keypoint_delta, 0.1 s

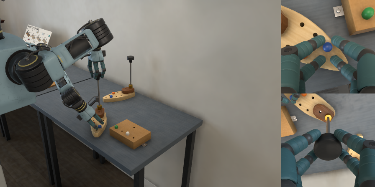R -217 509 1265, 1 100 0, -56 0 83, 19, tips 19 -18 130, 19 16 130, -19 22 131, -19 -22 131. L -202 712 1116, 46 84 30, 55 -1 -83, 8, tips 19 12 131, 19 -12 131, -19 -12 131, -19 12 131. Base. Camera 764, 1 44 90, 100 -1 0

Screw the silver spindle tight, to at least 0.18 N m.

R501501500496499504501499497t500502499i500499499m500493498r500506498 L501506501502499498497499506t500500500i500500500m500500500r500511504 B500500500
